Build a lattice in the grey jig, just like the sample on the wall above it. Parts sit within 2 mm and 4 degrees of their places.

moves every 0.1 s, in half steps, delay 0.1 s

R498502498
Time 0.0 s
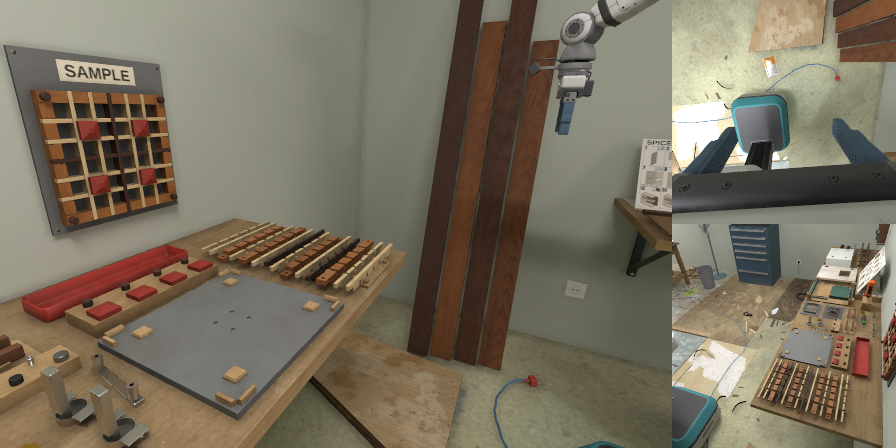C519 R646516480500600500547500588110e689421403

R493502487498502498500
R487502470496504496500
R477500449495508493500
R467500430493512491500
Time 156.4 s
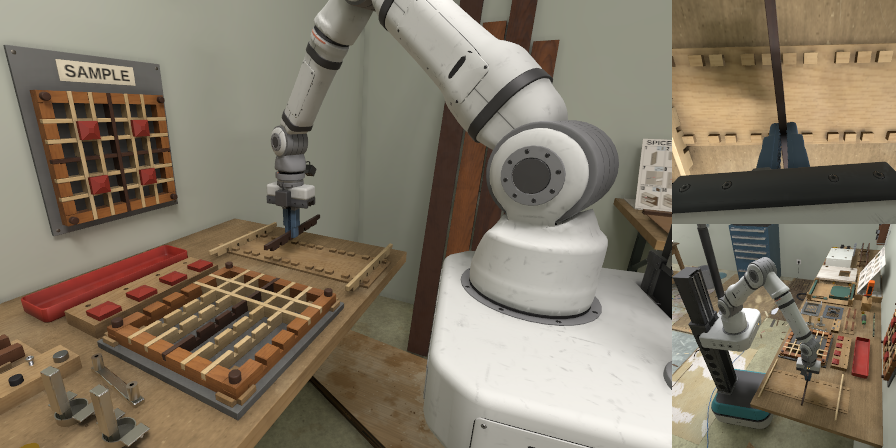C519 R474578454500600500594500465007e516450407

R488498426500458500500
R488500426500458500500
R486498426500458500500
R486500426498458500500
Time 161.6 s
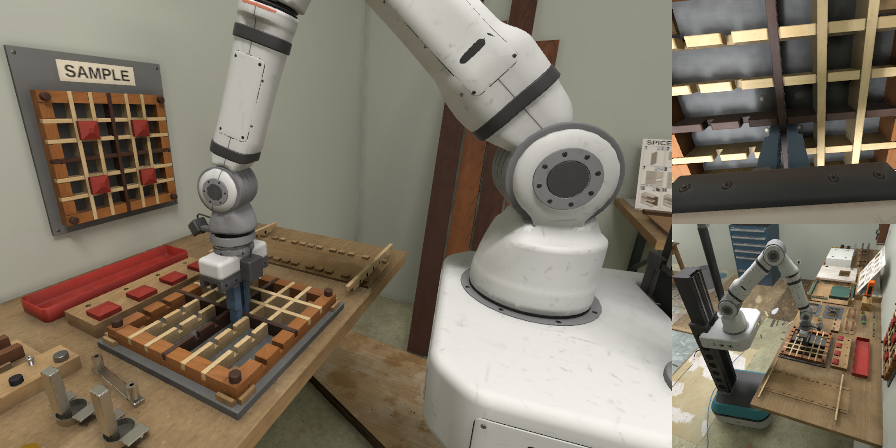C519 R461590381501600500547500588007e498447371

hold
hold
R500498500
R500486500
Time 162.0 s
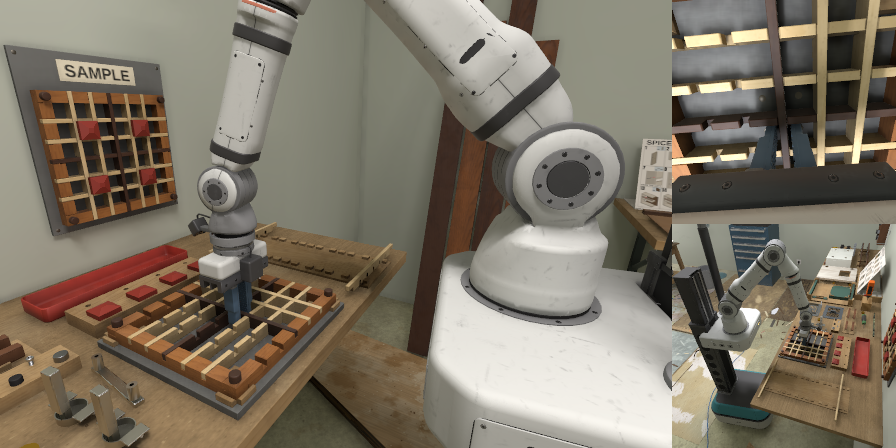C519 R461590381501600500547500588016e498447371

R502472502500502500500
R508452505500506500500
R515442510500510500503
R526452519500522500500
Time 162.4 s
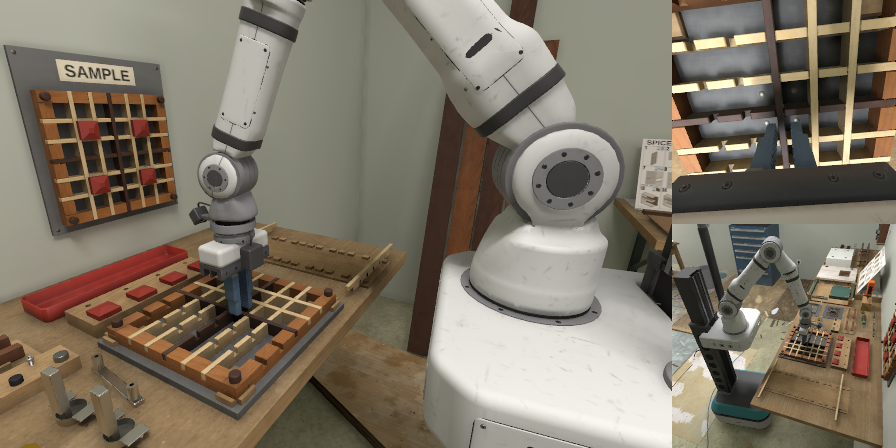C519 R462582382501600500550500587016e504441370

R539474528500532500500
R549494535500538500500
R548498537500540500500
R548500537500540500500
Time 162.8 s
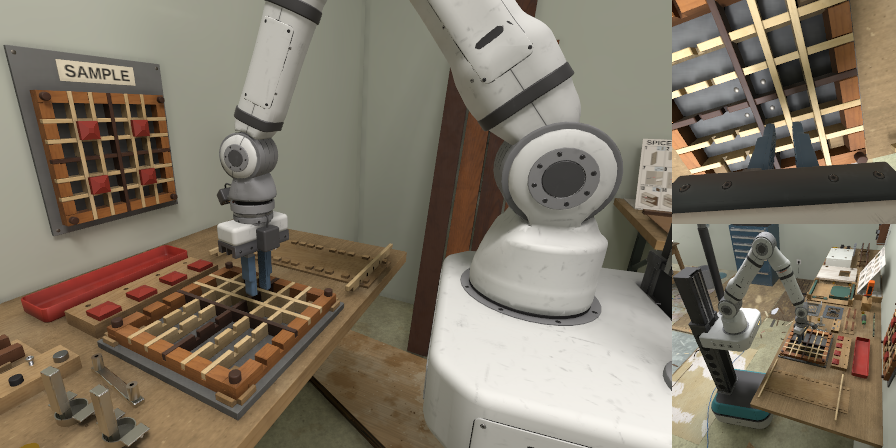C519 R471579388500600500569500572019e511437374

R548500537500540500500
R550500538500540500500
R548500537500540500500
R549500535500538500500
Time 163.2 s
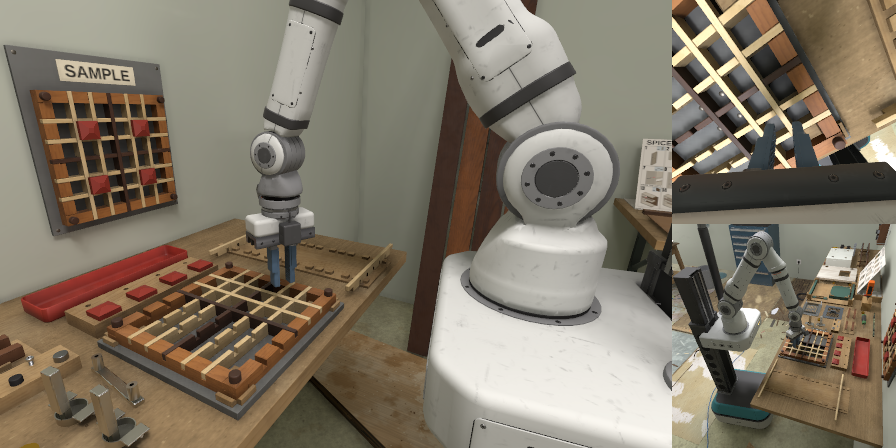C519 R481579396500600499586500550019e516435378

R549500535500538500500
R549500535502540498500
R548500537502540498500
R548500537500538500500
